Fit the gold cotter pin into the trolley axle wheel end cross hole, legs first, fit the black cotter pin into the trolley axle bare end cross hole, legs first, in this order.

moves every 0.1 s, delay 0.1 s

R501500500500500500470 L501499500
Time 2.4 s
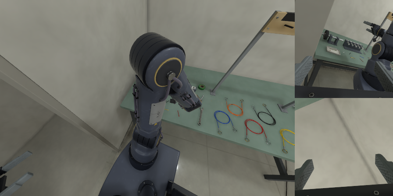C553 R540595370482507598410458487110e506529296 L394606257562506578575465443110e405551177

R499501499499497499500
R497502498498493498500
R494505497495486495500
R489509495492478491500 L501500499
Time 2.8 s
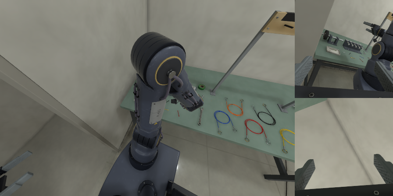C553 R539595370476509597410460482098e506529297 L394606258562506578575465443110e405550177

R486513493490471488500
R485516491490467486500
R486517490491465484500
R487517489493464483500
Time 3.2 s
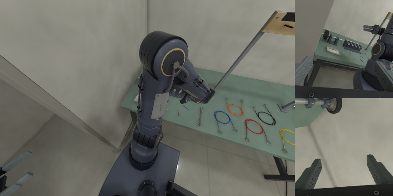C553 R533601367443529577418471450080e510531305 L394606257562506578575465443110e405550177

R488517488495463483500
R490517488496464484500
R491517488498463484500
R493517488500463484500
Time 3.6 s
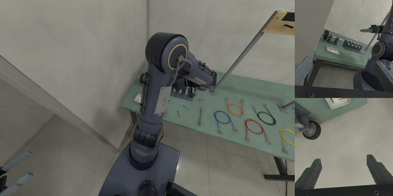C553 R528608362422550538448483416080e514534314 L394606257562506578575465443110e405550176

R494518488502463485500
R496518488503464487500
R497519488504463488500
R499519489505462489500
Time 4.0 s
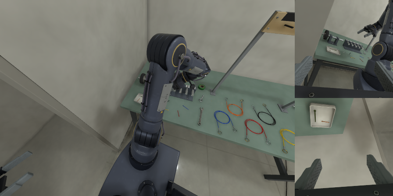C553 R525616357425566498495492400080e515536320 L394606257562506578575465443110e405550176

R500519489506461491500
R501519490506462494500
R501520490506461495500
R502521491505461497500
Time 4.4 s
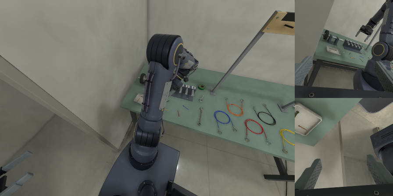C553 R525624353443575467548498412080e514538323 L394606257562506578575465443110e405550176

R503520492503461498500
R504521493502460499500
R504520494501460500500
R505521494499460501500
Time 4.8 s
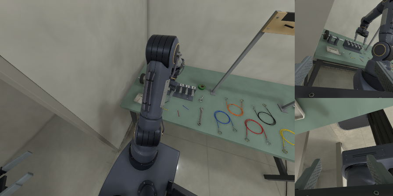C553 R526633350470578445587499452080e513540327 L394606257562506578575465443110e405550176

R506521495497461501500e498508513
R507521497496461500500
R508521498496460500500
R508521500496461499500
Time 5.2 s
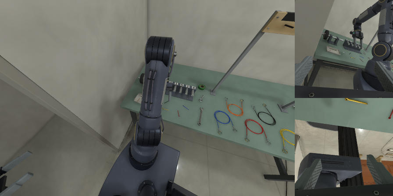C553 R528642349505575434600500507080e512543332 L394606257562506578575465443110e405550176

R508521501495461498500
R508521503495461497500
R508521505496461497500
R508521506496461497500
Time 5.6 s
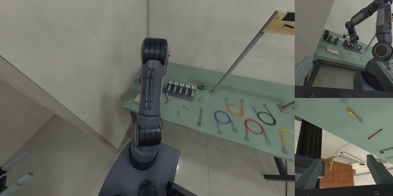C553 R532651350542570442581500559080e508546337 L394606257562506578575465443110e405550176

R507520508497462497500
R506519509498465497500
R504518508499473497500
R503516506500485498500
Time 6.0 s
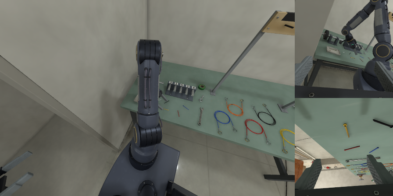C553 R534659354569565469541501591080e502549341 L394606257562506578575465443110e405550176

R502511504500495499500
hold
hold
hold
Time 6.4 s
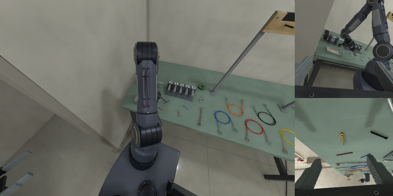C553 R535663355572564474533500594080e500552344 L394606257562506578575465443110e405550176

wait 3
R501499498
hold
R501499499
hold
hold
R500504500500500500460
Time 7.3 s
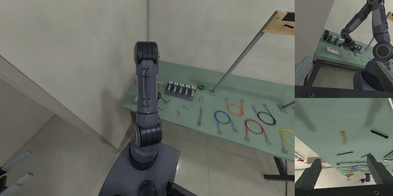C553 R535663355572564474533500594080e500552344 L394606257562506578575465443110e405550176

R500510500500500500460
R499518500500500500460
R499523501
R499521501501499500500e497516514
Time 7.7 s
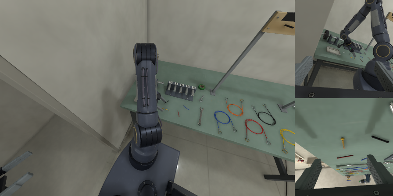C553 R535667355572564474534500594080e498555347 L394606257562506578575465443110e405550176

R500514500501499500460
R500507499500500501460
hold
R501500499500500500500
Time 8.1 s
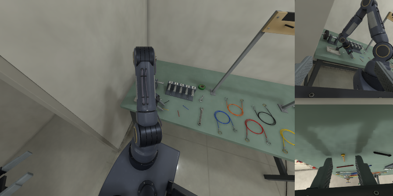C553 R534673356572564475533500594040e497560352 L394606257562506578575465443110e405550176

hold
hold
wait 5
R500500500
R499501500
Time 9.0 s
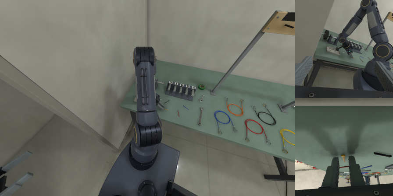C553 R534673355573564475533500594016e497560352 L394606257562506578575465443110e405550176

R500502499
R500503499
R501503499
R501499499
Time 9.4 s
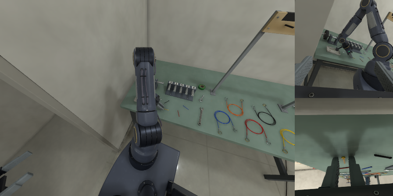C553 R534674356573564475533500594016e497561352 L394606257562506578575465443110e405550176

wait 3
R500500500
hold
R500500499500500500493
hold
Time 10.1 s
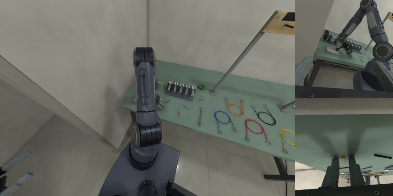C553 R534674356573564475533500594016e497561352 L394606257562506578575465443110e405550176

hold
R501500499501500501497
hold
R501500500500500500500
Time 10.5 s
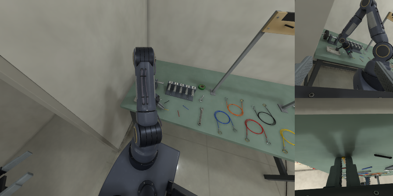C553 R534674355572564475533500594007e497560352 L394606257562506578575465443110e405550176

hold
R500500500500500500497
hold
R501500499
hold
R501499499
R500494500
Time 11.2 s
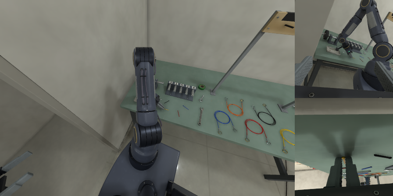C553 R534674356572564475533500594006e497561352 L394606257562506578575465443110e405550176

R499486501
R496472504501500500500
R493459509503501500500
R489452516510504500500
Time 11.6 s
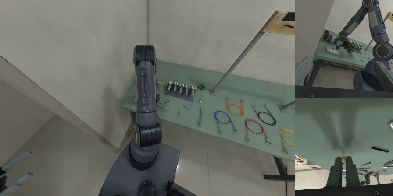C553 R533668356572564475533499594006e498556348 L394606257562506578575465443110e405550176

R484452522519508499500
R481458525525511499500
R479464528528513500500
R478470530529514502500
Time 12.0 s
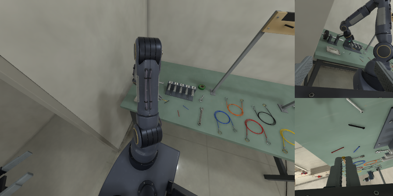C553 R527650365571569484542478588006e502544335 L394606257562506578575465443110e405550176

R477473532530514503500
R477478532530515504500
R476481532530516506500
R475485532529516507500
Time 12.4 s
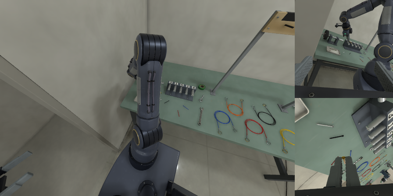C553 R517639378566575500559448562006e503539328 L394606257562506578575465443110e405550176

R476487532528516508500
R475489534529517510500
R475491533528517511500
R475494532527516512500
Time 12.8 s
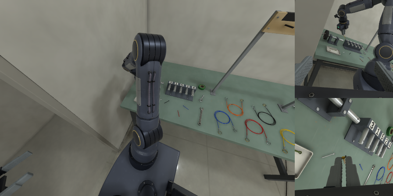C553 R506633393558579519578439516006e501539328 L394606257562506578575465443110e405550176

R474495534527516514500
R474497534526517516500
R473500534524517517500
R473503534523516517500e490509513
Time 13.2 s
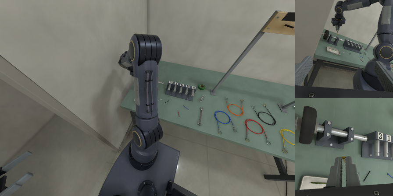C553 R496631406550580534587454480006e499540330 L394606257562506578575465443110e405550176

R473506535523516518500
R473510535521515518500
R473513533518513517500
R479514526512509512500
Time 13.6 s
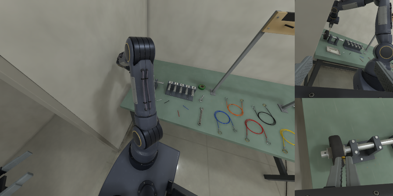C553 R485634420540578548586487451006e493545335 L394606257562506578575465443110e405550176

R486512517
R494507508
R498503503
hold
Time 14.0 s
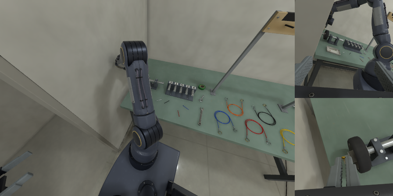C553 R478639428536577553582501443006e488550340 L394606257562506578575465443110e406550176

hold
R503500500
R505502501
R508504503
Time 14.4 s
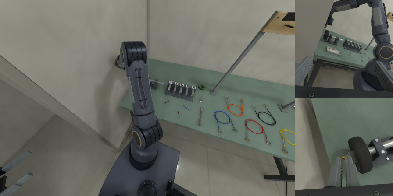C553 R478639429536577553582501443006e488550341 L394606257562506578575465443110e406550176

R509506504
R508506504
R506505503
hold
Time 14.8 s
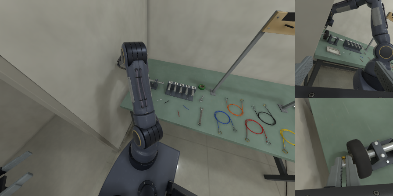C553 R481642431536577553582501443006e488551342 L394606257562506578575465443110e406550176

hold
hold
R501499499
hold
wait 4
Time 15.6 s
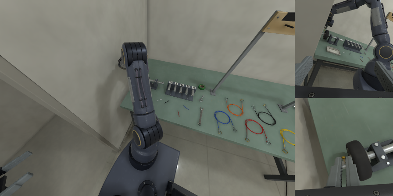C553 R482643431536577553582501443006e488551343 L394606257562506578575465443110e406550176

R501501499
R501502499
R501503499
R500502499
R500502499
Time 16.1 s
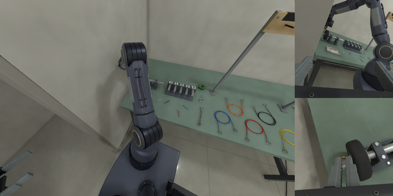C553 R482644431536577553582501443006e488552343 L394606257562506578575465443110e406550176

hold
R501500499
R501500499
R501501499
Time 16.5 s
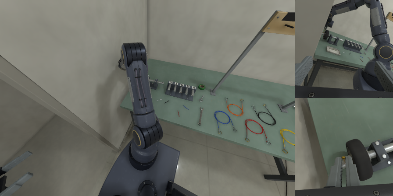C553 R482645431536577553582501443006e488552343 L394606257562506578575465443110e406550176

R501502499
R501503499
R500502499
hold
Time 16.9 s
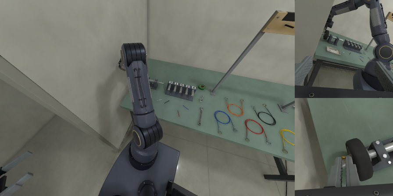C553 R482646431536577553582501443006e487553344 L394606257562506578575465443110e406550176

hold
hold
R501504500500501500500
R501509500500503500500
R501515500500505500500
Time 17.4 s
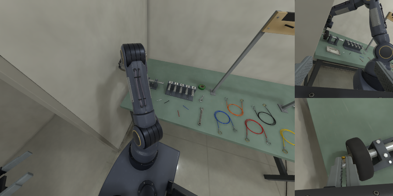C553 R482647431536577553582501442006e487553344 L394606257562506578575465443110e405550176

R500517499500505501500
R500516499498504502500
R501510499496502504500
R501505499494500505500
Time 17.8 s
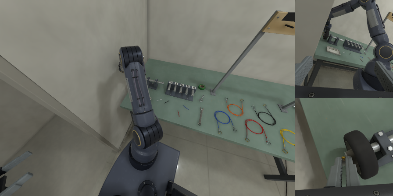C553 R482654431538578549578501437006e484557347 L394606257562506578575465443110e406550176

R501502499494499505500
R500501499496500504500
hold
hold
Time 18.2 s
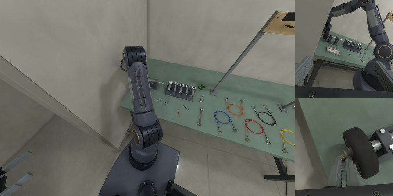C553 R482655431533584543578501437006e487558349 L394606257562506578575465443110e405550176

R500499499500500500507
hold
hold
R501499499
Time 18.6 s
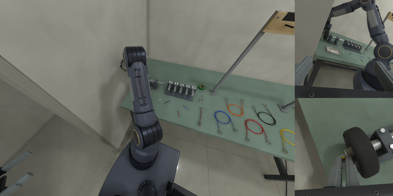C553 R482655431533584543578501437011e487558349 L394606257562506578575465443110e405550176

hold
hold
hold
hold
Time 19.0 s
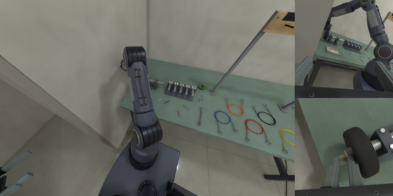C553 R482655431533584543578501437013e487558349 L394606257562506578575465443110e406550176

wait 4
R498493497
R494484493
R488470487
R487462481
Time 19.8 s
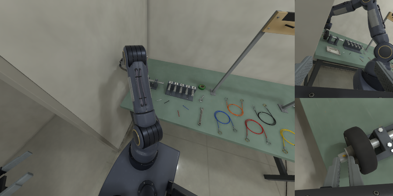C553 R480651430533584543578501437013e488557347 L394606257562506578575465443110e406550176

R497466467497502504500
R514481456493504509540
R530496453491506513540
R540507455489507514500
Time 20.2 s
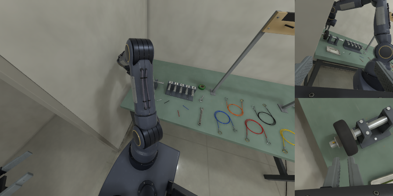C553 R481640416528589537575504435014e494546338 L394606257562506578575465443110e406550176

R545514459488507514492
R547515462488507514540
R549517462488508513530
R548517464489508512500
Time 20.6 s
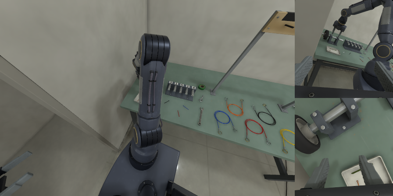C553 R499646399512597521567507426045e506540329 L394606257562506578575465443110e405550176

R548519465489507512500
R548519466489506511500
R549521465488506510500e516507508
R548521466489506509500
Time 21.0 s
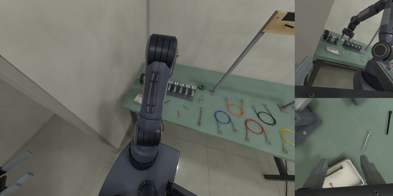C553 R518654385497600505559505419065e512540327 L394606257562506578575465443110e405550176

R545521468490506508500
R539519471492505507500
R529514478495503504500
R520510485
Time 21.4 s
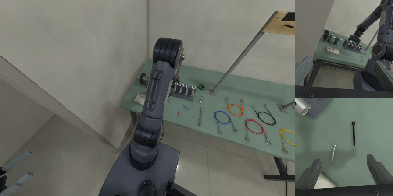C553 R536662373486599492552500414080e519544332 L394606257562506578575465443110e405550176

R509504493
R503501497
hold
hold
R501504499500500500460
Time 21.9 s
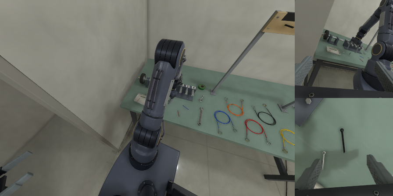C553 R539664370486599491551500414080e521546334 L394606257562506578575465443110e405550176

R501509499500500500460
R501517499500499501460
R501522499
R501520499500500500460
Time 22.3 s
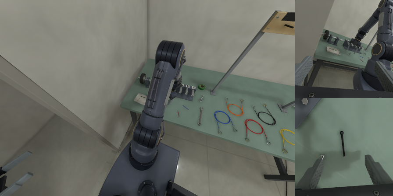C553 R539669370485598491552500415066e522548336 L394606257562506578575465443110e405550176

R501513499500500500460
R501506499500500500468
hold
hold
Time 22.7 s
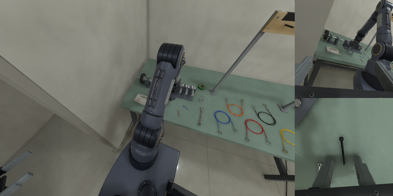C553 R539674370485598491552500415029e524552340 L394606257562506578575465443110e405550176

R500499499
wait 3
R501500499
R501501499
R501503500
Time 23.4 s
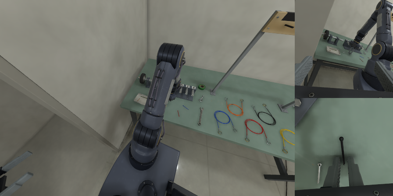C553 R539675370485598491552500415013e524552340 L394606257562506578575465443110e405550176

R500503500
R500503499
R500502499
R500499499
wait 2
R501500499
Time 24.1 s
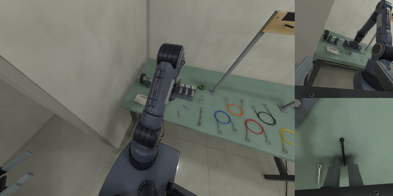C553 R539676370485598491552500415013e524552340 L394606257562506578575465443110e405550176

hold
hold
R501499499500500500495
hold
R501499499500500500495
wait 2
R500500499500500500497
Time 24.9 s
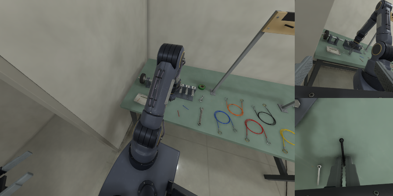C553 R539676370485598491552500415005e524552340 L394606257562506578575465443110e405550176

hold
hold
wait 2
R499497495
R497494490
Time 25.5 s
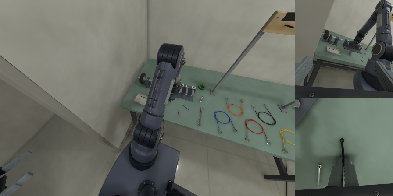C553 R539675370485598491552500415003e524552340 L394606257562506578575465443110e405550176

R494492480
R491492471
R489497465
R489502467
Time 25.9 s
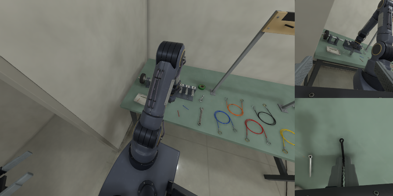C553 R537673363485598491552500415003e522548336 L394606257562506578575465443110e405550176

R492506475
R496507485500500500513
R498505493
hold
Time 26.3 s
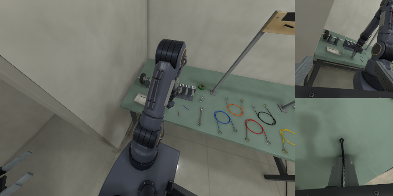C553 R533675353486599491552500415003e522546333 L394606257562506578575465443110e405550176

hold
hold
hold
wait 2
R503496501
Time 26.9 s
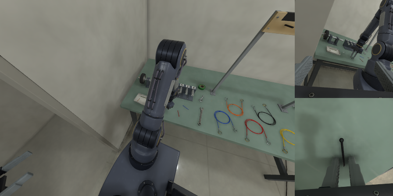C553 R533675353485598491552500415016e522546334 L394606257562506578575465443110e405550176

R505493502499500502500
R506491503496500508500
R507492503492500514500
R507494503489500519500
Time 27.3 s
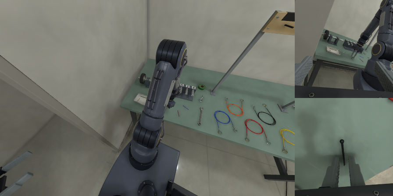C553 R534673354481597488552500415016e523546334 L394606257562506578575465443110e405550176

R507496503487500522500
R507497503486500523500
R507498503486500523500
R507501503487500521500
